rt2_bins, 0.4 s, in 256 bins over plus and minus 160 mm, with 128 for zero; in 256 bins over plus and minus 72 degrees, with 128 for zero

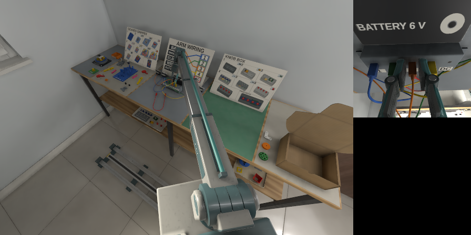R 939 11 852, -33 28 -90, -67 -74 1, 20. Base. Camera 29 156 1561, 60 -11 -79, -19 -98 0

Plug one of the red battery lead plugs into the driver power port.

0 137 118 163 127 126 128 202 128 128 128
